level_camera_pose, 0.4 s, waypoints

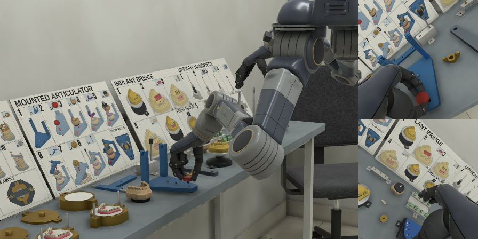R 244 283 1986, 0 100 0, -85 0 53, 96, tips 15 -12 123, 21 106 124, 4 106 125, -13 107 122, -28 104 102. L 13 475 1601, 0 100 1, 85 0 -53, 20, tips 15 -30 124, 24 -65 125, 6 -64 125, -10 -43 56, -22 -42 51. Base. Camera 521, 0 19 98, 100 2 0
R561571747500600500415500553096t500500500i500500500m500500500r500500500l500500500 L503619650500600501585500447020t500500500i500500500m500500500r500500500l500500500 B500500500

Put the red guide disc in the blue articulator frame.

R561571746500600500415500553096 L504621651500600503585502447005t501487496i499508498m500505498
